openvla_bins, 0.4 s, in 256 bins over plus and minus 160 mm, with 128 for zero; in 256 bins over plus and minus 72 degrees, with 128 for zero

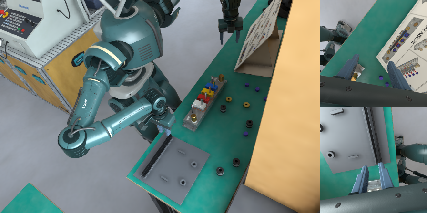R 20 103 1010, 18 62 76, -82 -34 47, 24. L 356 -338 1234, 17 62 76, 98 -5 -18, 64. Base. Camera 961, -17 -62 -76

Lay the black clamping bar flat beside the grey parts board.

100 181 142 128 128 128 55 128 128 128 128 128 128 149 128 128 128
